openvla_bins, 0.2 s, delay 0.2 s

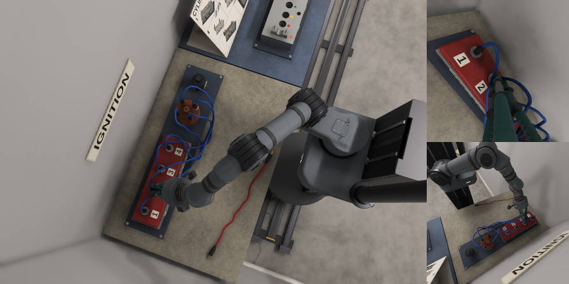R -225 181 1310, -62 5 78, -78 -15 -61, 11. Base. Camera 2286, -2 -18 -98

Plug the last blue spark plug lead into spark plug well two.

132 127 123 129 128 128 59 128 128 128
